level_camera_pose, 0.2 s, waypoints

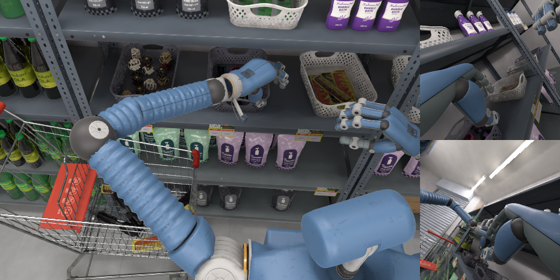R 424 941 773, -84 43 33, -39 -90 16, 44, tips 27 40 198, 37 110 200, 7 110 199, -22 111 193. L 221 1002 1017, 38 84 38, -65 54 -54, 66, tips 27 -29 199, 42 -120 200, 11 -121 200, -18 -64 106. Camera 2133, 0 78 62, 100 0 0
R606735443416543533461410516044t500500500i500500500m500500500r500500500 L555750504538584538435554446066t500500500i500500500m500500500r500500500

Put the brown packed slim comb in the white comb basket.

R606735443416543533460410516044 L527755488537586535435551443066m500501500
